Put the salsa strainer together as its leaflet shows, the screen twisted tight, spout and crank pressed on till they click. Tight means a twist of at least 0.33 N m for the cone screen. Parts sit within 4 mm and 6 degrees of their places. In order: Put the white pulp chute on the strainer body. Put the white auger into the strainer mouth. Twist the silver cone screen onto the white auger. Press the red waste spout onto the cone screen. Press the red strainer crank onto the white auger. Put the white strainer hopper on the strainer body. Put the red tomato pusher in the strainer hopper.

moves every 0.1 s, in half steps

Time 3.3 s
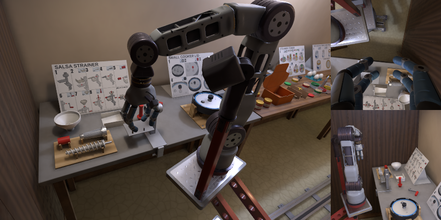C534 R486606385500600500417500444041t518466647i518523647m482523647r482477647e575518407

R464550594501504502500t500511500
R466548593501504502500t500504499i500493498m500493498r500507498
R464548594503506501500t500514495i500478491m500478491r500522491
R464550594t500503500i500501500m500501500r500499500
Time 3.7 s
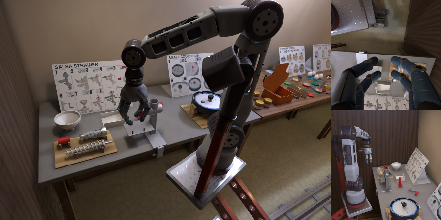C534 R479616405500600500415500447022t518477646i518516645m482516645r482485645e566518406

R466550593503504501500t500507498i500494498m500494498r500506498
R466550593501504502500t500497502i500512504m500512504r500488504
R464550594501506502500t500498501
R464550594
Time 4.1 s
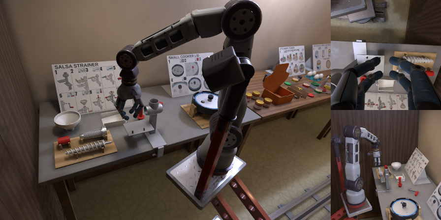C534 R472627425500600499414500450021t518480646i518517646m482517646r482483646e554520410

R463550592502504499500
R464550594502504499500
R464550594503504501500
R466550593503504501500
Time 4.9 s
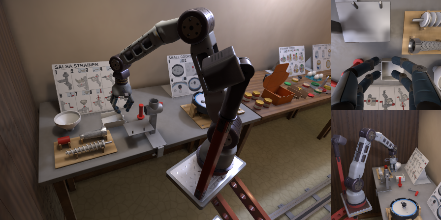C534 R458647462500600500411500455025t518479646i518521646m482521646r482479646e526532430

R474538570501504502500
R480532556
R487528536503502501500
R492528520
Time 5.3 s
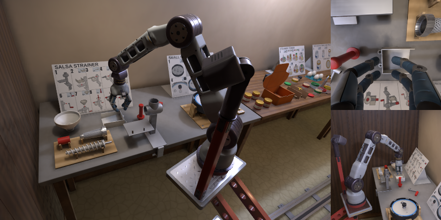C534 R452655477500600500410500457025t518479646i518521646m482521646r482479646e519538438

R497520506
R499514503500500500500
hold
R500502500
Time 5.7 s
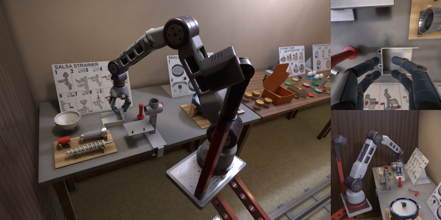C534 R452659478500600500410500457025t518479646i518521646m482521646r482479646e518540439

hold
hold
R505522509
R509544518500502500500
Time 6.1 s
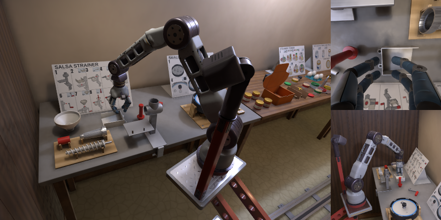C534 R452660478500600500410500457025t518479646i518521646m482521646r482479646e517541440

R509554518
R507548512
R504542507
R501534502
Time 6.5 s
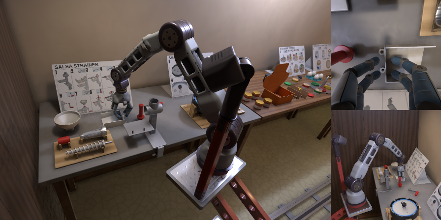C534 R454669481500600500409500458025t518479646i518521646m482521646r482479646e513545444

R500522500
R500514500
hold
R500502500
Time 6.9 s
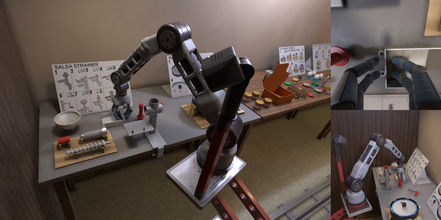C534 R454674481500600500409500458025t518479646i518521646m482521646r482479646e512546445

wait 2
Rt500503500i500497500m500497500r500503500
R500502500t500505500i500496500m500496500r500504500
Ri500496500m500496500r500504500
Rt500505500i500496500m500496500r500505500
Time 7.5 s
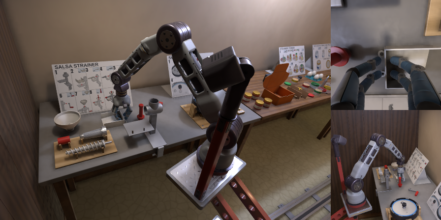C534 R454674481500600500409500458017t518484646i518517646m482517646r482483646e512547445

Rt500504500i500496500m500496500r500504500
Rt500504500i500496500m500496500r500505500
Rt500504500i500495500m500495500r500505500
Rt500504500i500495500m500495500r500505500
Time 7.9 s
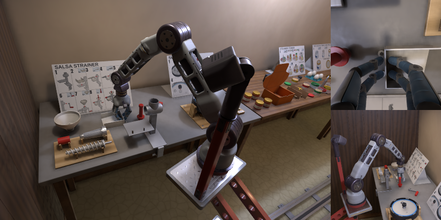C534 R454674481500600500409500458009t518488646i518513646m482513646r482487646e512547445

Rt500504500i500495500m500495500r500505500
Rt500504500i500495500m500495500r500505500
Rt500505500i500495500m500495500r500505500
Rt500499500i500495500m500495500r500500499
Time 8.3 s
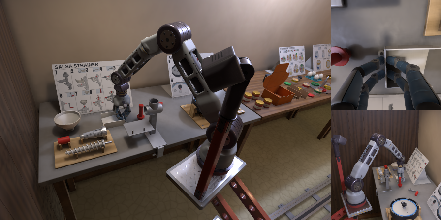C534 R454674481500600500409500458001t518492647i518508647m482508647r482492647e512547445

R500498500t500506497i500492496m500491496r500509496
R501476497500502500500t500519489i500474484m500473484r500528483
R504450491500510500500t500532479i500461469m500461469r500543468
R516432471500528500500t500534476i500458464m500457463r500546462
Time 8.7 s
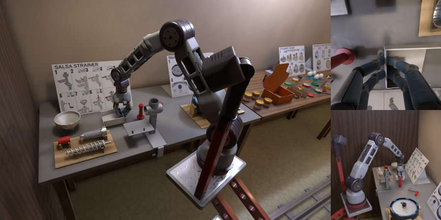C534 R455667480500600500407500463000t518494646i518506645m482506646r482494646e514544443

R527428452500548500500t500532477i500458465r500544463
R536426436500564500500
R539432425498576501500t500531478r500543464
R544438417497582499500
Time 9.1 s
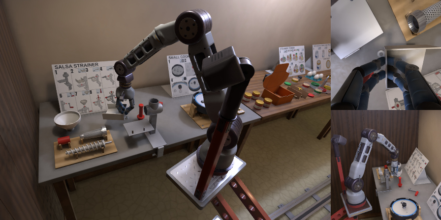C534 R462652465499600500401499512000t518494645i518506645m482506646r482494646e526532432

R545446415497584499500
R545454410499586498500
R548462407499586498500
R544472409498582501500
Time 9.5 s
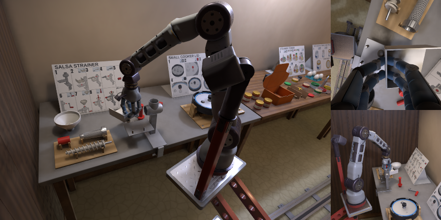C534 R473643446500600501426500568000t518494645i518506645m482506646r482494646e541524420

R540482418498574501500
R531498443497554499500
R523512470497534499500
R516524492
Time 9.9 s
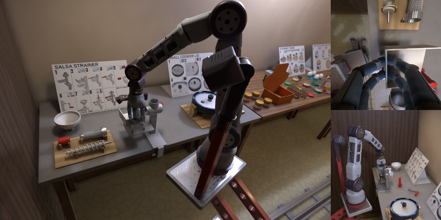C534 R479643436500600500454500589000t518494645i518506645m482506646r482494646e549521414

R512526501500504500500
R509522504
R504512503
R503506501
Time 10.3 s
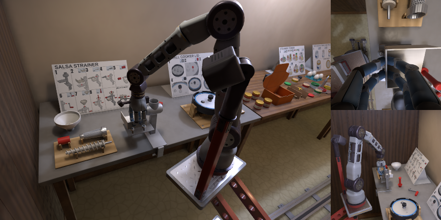C534 R480647436500600500454500589000t518494645i518506645m482506646r482494646e547522415

hold
hold
hold
R503502501506500503500
R504504503512500505500
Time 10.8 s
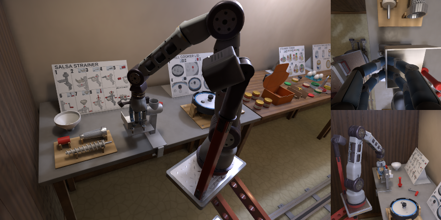C534 R481648437499600502454498589000t518494645i518506645m482506646r482494646e548522415

R504504500512500505500
R503506501509500504500
R502510499
R500516500
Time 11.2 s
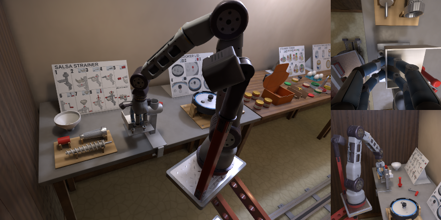C534 R481649437496600508454491589000t518494645i518506645m482506646r482494646e549521413

R500520500
R501520502
R500514500
R500506500
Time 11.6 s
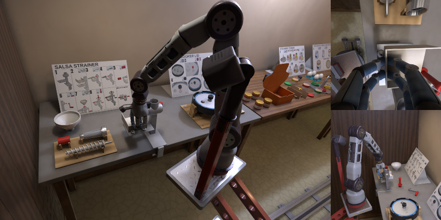C534 R481653437496600508454491589000t518494645i518506645m482506646r482494646e546522414

hold
hold
R500500500t500517491i500475486m500474485r500525486
R500502500t500499500i500499500m500499500r500501500
Ri500501500m500501500r500499500
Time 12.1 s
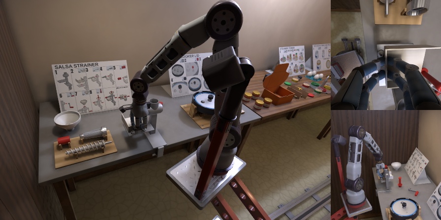C534 R481653437496600508454491589000t518494645i518506646m482506646r482494646e546522414

hold
Rt500500499i500500499m500500499r500500499
Rt500500499i500500499m500500499
Rt500496500i500504500m500504500r500496500
Rt500490500i500510500m500511500r500490500
